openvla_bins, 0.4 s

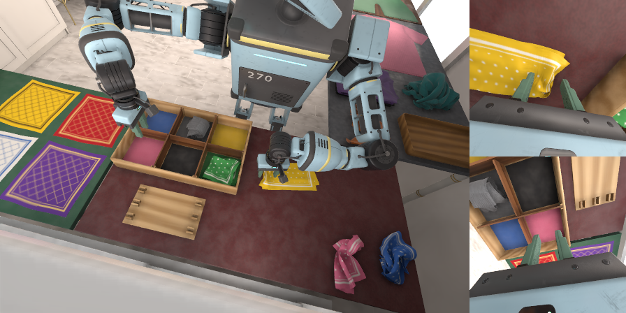R -308 -90 699, -8 52 85, -22 82 -52, 30. L 134 72 860, -6 51 86, -100 -2 -6, 52. Base. Camera 793, 9 -51 -86

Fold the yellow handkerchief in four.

128 128 128 128 128 128 69 127 132 135 128 128 128 120 128 128 128
